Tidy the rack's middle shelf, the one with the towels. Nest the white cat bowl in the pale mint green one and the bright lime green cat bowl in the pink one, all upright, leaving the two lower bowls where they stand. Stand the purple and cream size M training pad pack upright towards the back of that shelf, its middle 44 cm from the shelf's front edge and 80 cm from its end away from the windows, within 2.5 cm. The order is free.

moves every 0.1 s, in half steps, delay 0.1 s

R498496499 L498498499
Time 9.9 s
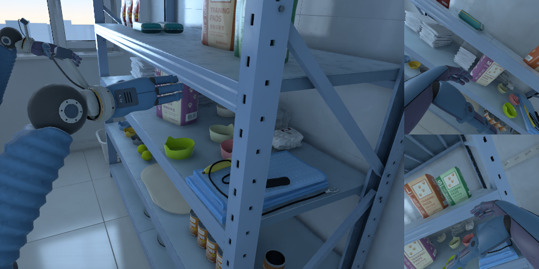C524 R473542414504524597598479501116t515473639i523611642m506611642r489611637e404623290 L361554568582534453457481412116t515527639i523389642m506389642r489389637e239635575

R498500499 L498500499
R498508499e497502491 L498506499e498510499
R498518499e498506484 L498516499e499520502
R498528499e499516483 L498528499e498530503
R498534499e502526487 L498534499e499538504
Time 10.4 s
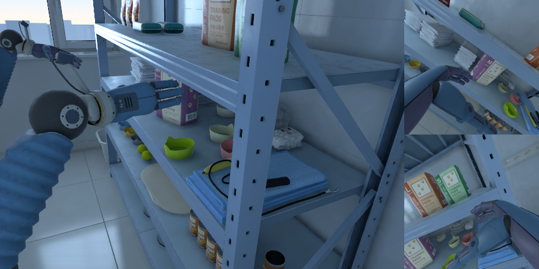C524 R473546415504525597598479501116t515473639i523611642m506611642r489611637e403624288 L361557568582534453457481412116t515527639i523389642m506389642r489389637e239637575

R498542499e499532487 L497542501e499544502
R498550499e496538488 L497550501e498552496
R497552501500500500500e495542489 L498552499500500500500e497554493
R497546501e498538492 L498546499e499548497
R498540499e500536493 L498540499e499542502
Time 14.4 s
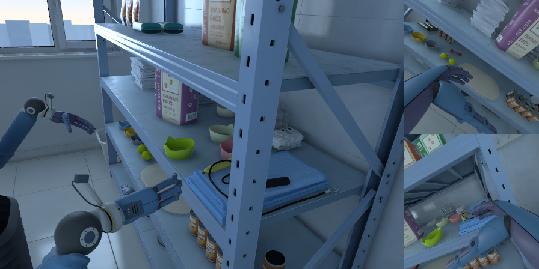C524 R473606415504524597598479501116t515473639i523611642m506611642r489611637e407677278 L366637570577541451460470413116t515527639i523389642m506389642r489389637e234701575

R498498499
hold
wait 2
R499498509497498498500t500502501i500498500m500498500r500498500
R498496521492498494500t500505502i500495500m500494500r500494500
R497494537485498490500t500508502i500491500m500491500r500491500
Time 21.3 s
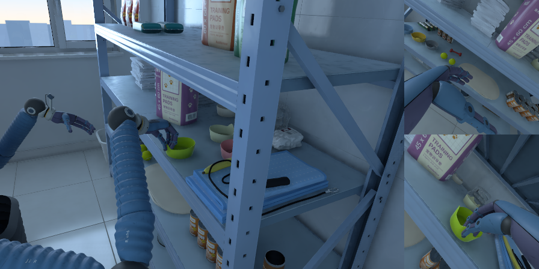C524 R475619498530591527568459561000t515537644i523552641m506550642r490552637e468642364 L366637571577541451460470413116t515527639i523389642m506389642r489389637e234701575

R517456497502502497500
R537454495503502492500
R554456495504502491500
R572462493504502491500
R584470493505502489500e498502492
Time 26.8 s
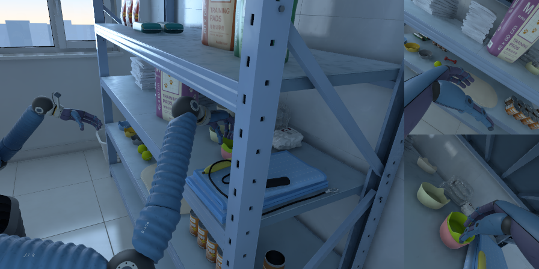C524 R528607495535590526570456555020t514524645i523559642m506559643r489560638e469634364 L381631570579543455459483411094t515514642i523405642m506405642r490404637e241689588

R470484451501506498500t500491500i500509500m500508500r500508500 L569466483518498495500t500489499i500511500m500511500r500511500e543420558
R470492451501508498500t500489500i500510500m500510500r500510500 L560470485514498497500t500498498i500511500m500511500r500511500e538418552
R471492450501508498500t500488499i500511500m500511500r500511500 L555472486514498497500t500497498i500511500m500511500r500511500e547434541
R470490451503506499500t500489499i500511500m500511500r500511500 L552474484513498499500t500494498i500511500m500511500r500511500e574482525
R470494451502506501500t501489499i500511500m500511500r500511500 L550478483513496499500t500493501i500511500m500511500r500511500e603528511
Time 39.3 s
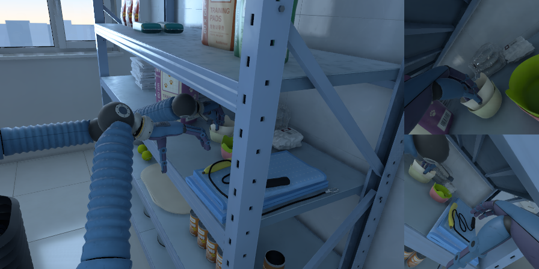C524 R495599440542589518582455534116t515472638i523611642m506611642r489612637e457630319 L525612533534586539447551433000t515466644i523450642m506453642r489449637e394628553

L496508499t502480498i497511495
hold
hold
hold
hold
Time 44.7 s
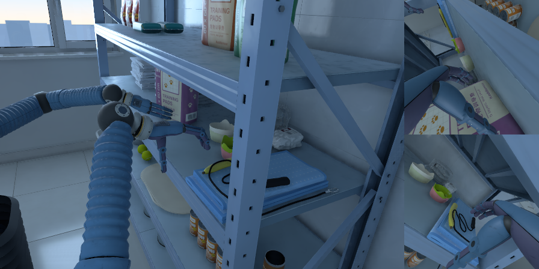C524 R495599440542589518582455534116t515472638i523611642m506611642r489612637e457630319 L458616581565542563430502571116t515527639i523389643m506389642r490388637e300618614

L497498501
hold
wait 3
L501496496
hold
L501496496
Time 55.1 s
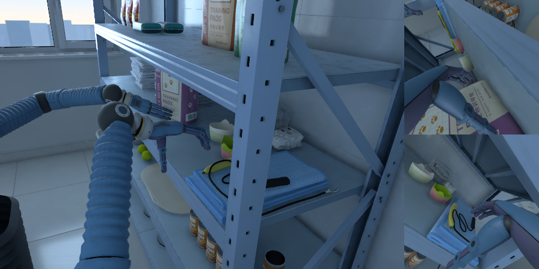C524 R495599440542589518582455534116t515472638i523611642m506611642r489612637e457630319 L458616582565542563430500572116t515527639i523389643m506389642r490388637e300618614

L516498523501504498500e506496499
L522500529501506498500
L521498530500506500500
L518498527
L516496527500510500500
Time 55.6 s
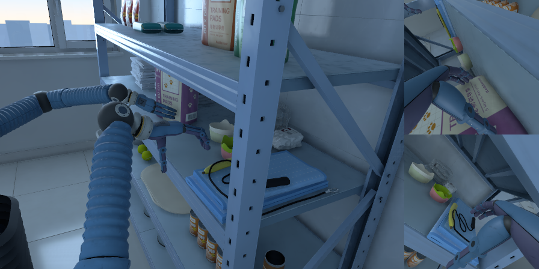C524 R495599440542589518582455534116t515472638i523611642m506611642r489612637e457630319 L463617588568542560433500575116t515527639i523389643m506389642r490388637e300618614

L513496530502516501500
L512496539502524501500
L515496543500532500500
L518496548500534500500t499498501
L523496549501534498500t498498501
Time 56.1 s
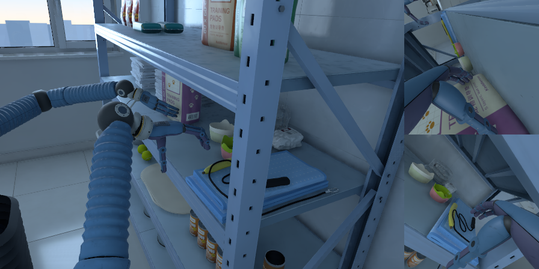C524 R495599440542589518582455534116t515472638i523611642m506611642r489612637e457630319 L468617597578542546450500586116t516528638i523389643m506389642r490388637e299616614

L534494542499530497500r499500500
L547494538498524499500t498498501e562526490
L557496533500514500500t498498501r499501501e571514487
L561494528t498498501
L554494519r499501501
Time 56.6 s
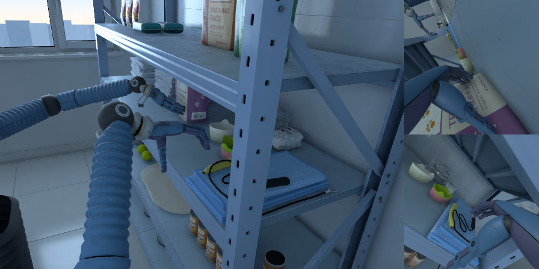C524 R495599440542589518582455535116t515472638i523611642m506611642r489612637e457630319 L480617607586542529468500595116t516527639i523389643m506389642r490388637e309622613

L543494514
L527494510
L516496506r499501500
Lt498499501
hold
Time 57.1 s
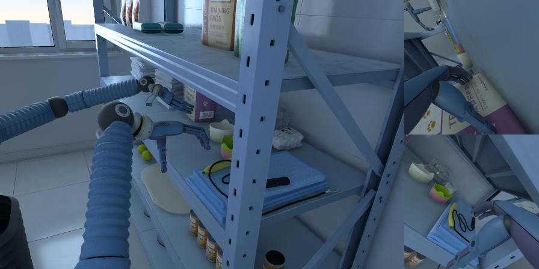C524 R495599440542589518582455534116t515472638i523611642m506611642r489612637e457630319 L488616611586542529468500595116t516526639i523389643m506389642r490388638e319623610

hold
hold
L501496498
Lt497500501
hold
Lr499502500
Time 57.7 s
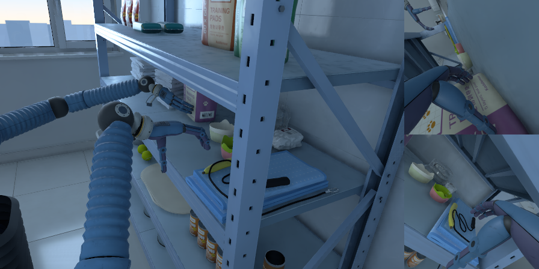C524 R495599440542589518582455534116t515472638i523611642m506611642r489612637e457630319 L488616611586542529468500595116t515526639i523389643m506389642r490388637e320623610

hold
L504496498500498500500t498500500
L509496497500494500500
L521494497502488501500
L534494499502484501500r499501501e531478489
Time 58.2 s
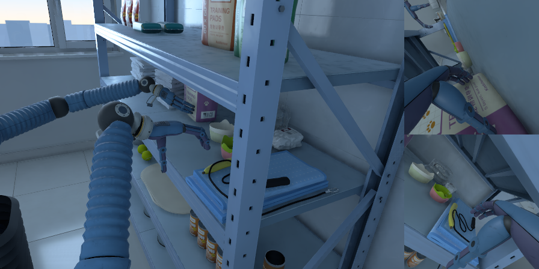C524 R495599440542589518582455534116t515472638i523611642m506611642r489612637e457630319 L490617611585542531465500594116t515527639i523389643m506389642r489389637e320622610

L545494508500486500500t498500500e546482485
L552494520500492500500e562494479
L556496528500496500500e573504474
L557496530e575506470
L555496529501498498500e569504469
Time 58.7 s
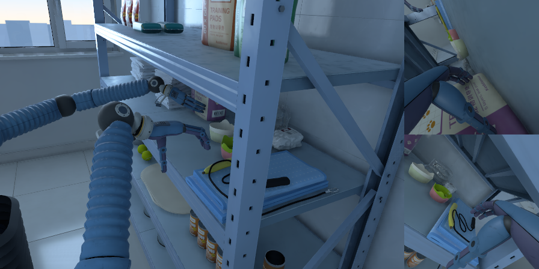C524 R495599440542589518582455534116t515472638i523611642m506611642r489612637e457630319 L503617616582542538458500591116t515527639i523389643m506389642r489388638e331619606

L554494527503496499500t499500500e571500465
L548494518503490499500r499501500
L541494508500486500500
L527496503500486500500
L515496503500490500500
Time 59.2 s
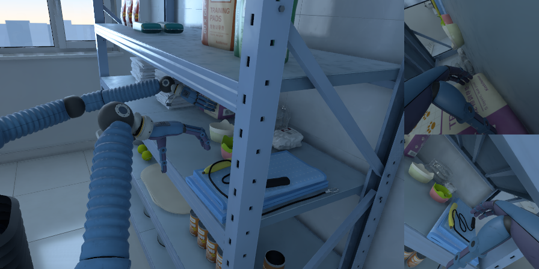C524 R495599440542589518582455534116t515472638i523611642m506611642r489612637e457630319 L516616621579542544451500587116t515528638i523389643m506389642r489389637e345617599

R497496501 L507496500501494498500r499500500
hold
L495496497
L487494494
L479494488
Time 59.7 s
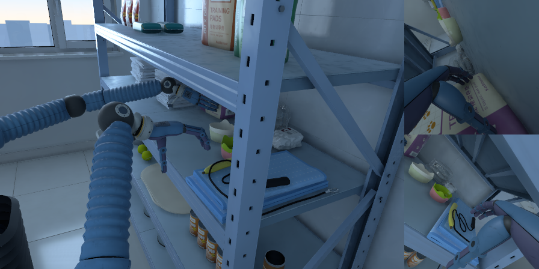C524 R495599440542589518582455534116t515472638i523611642m506611642r489612637e457630319 L517617621578541547448500585116t515528638i523389643m506389642r489388637e347616599

L472496481r500500501
L472496481t501500501r501500500e481496511
L478496486
R498496499 L488496492
L495498497t501499501
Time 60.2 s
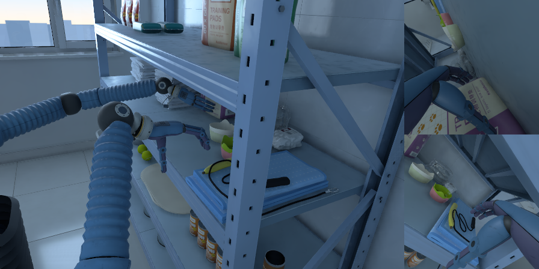C524 R495599440542589518582455534116t515472638i523611642m506611642r489612637e457630319 L511616617578541547448500585116t515528638i523389643m506389642r489389637e340614602

hold
hold
hold
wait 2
L496494499
hold
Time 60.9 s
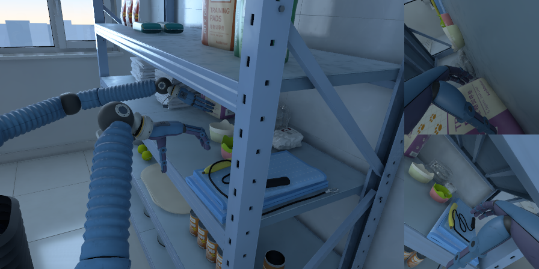C524 R495599440542589518582455534116t515472638i523611642m506611642r489612637e457630319 L511616617578541547448500585116t515527639i523389643m506389642r489389637e340614602

hold
L498496499
hold
L497496498
L487494494
L474494488
L454492479
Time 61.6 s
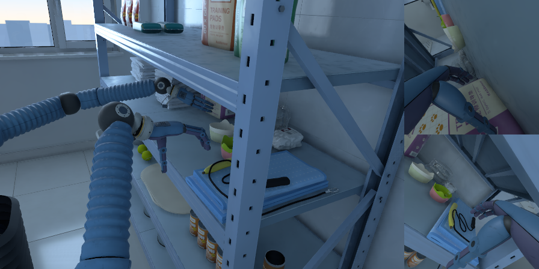C524 R495599440542589518582455534116t515472638i523611642m506611642r489612637e457630319 L509616617578541547448500585116t515527639i523389643m506389642r489389637e339614603

L436488470e447492522
L418486460e432486527
L408486454e420486526
L405492451499500502500
L405486451
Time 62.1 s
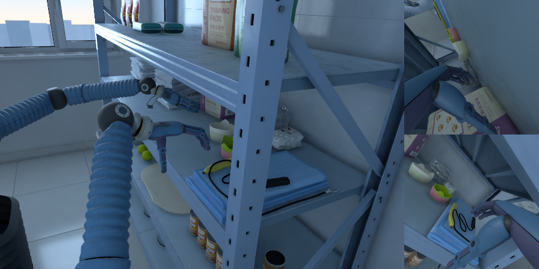C524 R495599440542589518582455534116t515472638i523611642m506611642r489612637e457630319 L490614607578541548448500585116t515527639i523389643m506389642r489389637e321611609

L403490450e424498517
L403490450e423498514
L403490450e426500511
L403484450e425500508
L403486450e429504506
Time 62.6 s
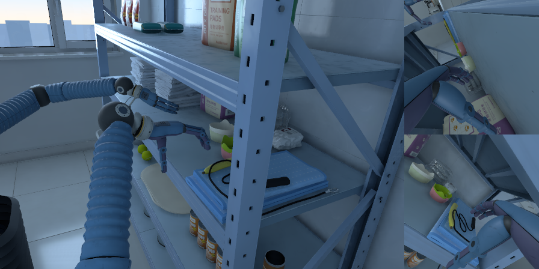C524 R495599440542589518582455535116t515472638i523611642m506611642r489612637e457630319 L465612594577541548448500585116t515527639i523389643m506389642r489389637e298609614

L404490449e428502503
Re502512504 L406494450
L408484451
L415500458
L432492465
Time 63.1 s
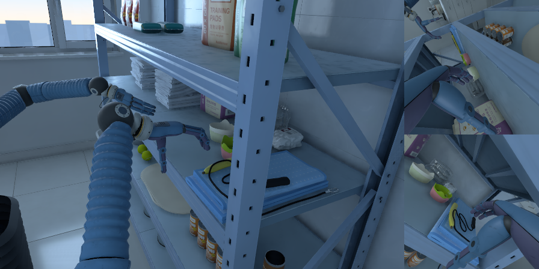C524 R495599440542589518582455535116t515472638i523611642m506611642r489612637e457631319 L440611581577542548448500585116t515527639i523389643m506389642r489389637e277611615

L453492473e465500498
L471496483e479496498
L487498491
hold
hold
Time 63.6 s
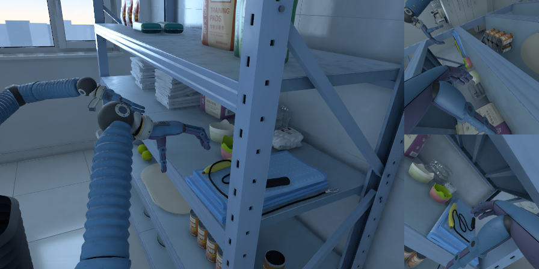C524 R495599440542589518582455534116t515472638i523611642m506611642r489612637e457631320 L430610576577542548448500585116t515527639i523389643m506389642r489389637e267611614

hold
hold
hold
hold
hold
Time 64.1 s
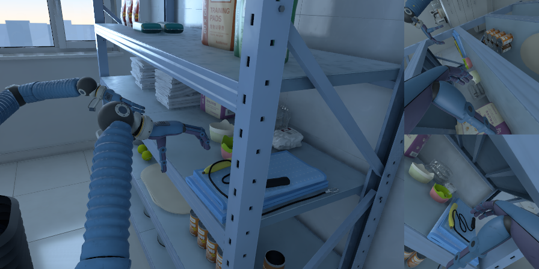C524 R495599440542589518582455535116t515472638i523611642m506611642r489612637e457631320 L430610577577542547448500585116t515527639i523389643m506389642r489389637e267611614

hold
hold
hold
hold
hold
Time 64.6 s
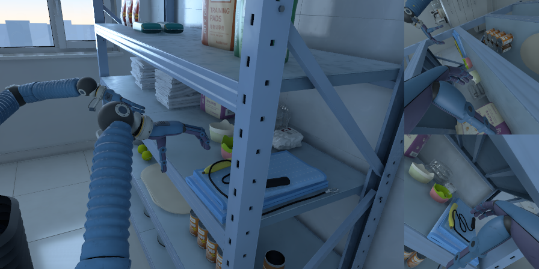C524 R495599440542589518582455535116t515472638i523611642m506611642r489612637e457631320 L430610577577542547448500585116t515527639i523389643m506389642r489389637e267611614

done
